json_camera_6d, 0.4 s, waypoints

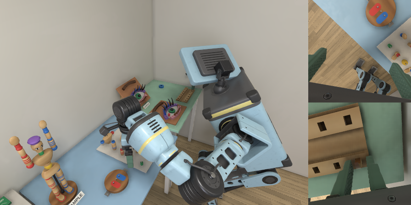R 397 -150 1604, 1 85 53, 45 -48 75, 24. L -91 196 626, -1 85 53, -9 -53 85, 110. Base. Camera 1492, -1 -85 -53
{"right": {"position": [0.397, -0.150, 1.604], "rotation": [-0.891, -0.232, 0.391, 0.455, -0.476, 0.753], "gripper": 0.024}, "left": {"position": [-0.091, 0.196, 0.626], "rotation": [-0.996, 0.039, -0.077, -0.086, -0.525, 0.847], "gripper": 0.110}, "base": [0.000, 0.000, 0.000]}

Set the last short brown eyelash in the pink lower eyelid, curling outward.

{"right": {"position": [0.397, -0.149, 1.603], "rotation": [-0.896, -0.230, 0.381, 0.445, -0.479, 0.756], "gripper": 0.000}, "left": {"position": [-0.090, 0.197, 0.627], "rotation": [-0.997, 0.040, -0.072, -0.083, -0.524, 0.848], "gripper": 0.110}, "base": [0.000, 0.000, 0.001]}
